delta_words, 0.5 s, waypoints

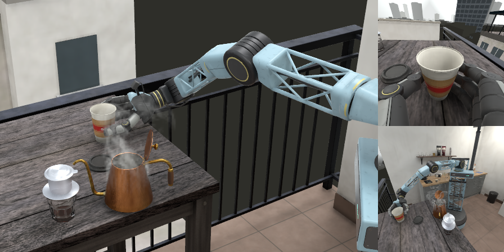R -259 1009 1817, -87 29 -39, -41 0 91, 62, tips 0 -48 176, 30 39 178, 0 37 178, -30 34 177. Camera 2062, 1 49 87, 100 -2 0

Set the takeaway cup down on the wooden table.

R down 1 open 84t500459502i500581483m500550501r500581487
